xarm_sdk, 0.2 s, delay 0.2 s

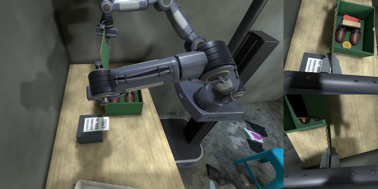R 626 -199 1075, 1 2 -100, 99 -11 0, 2. L 625 202 1057, 7 -57 -82, -99 -12 -1, 2. Base. Camera 565 638 1515, -16 -69 -71, -99 12 11
right.set_servo_cartesian([625.8, -198.7, 1075.1, 179.8, -1.2, 83.6])
right.set_gripper_position(17)
left.set_servo_cartesian([625.1, 201.7, 1056.8, -179.6, -34.9, -83.5])
left.set_gripper_position(18)
base.move(0.0, 0.0, 0.0)

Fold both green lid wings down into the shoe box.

right.set_servo_cartesian([604.3, -192.7, 1074.4, 179.7, -1.2, 66.5])
right.set_gripper_position(1)
left.set_servo_cartesian([601.6, 196.2, 1057.7, -179.0, -35.2, -67.1])
left.set_gripper_position(2)
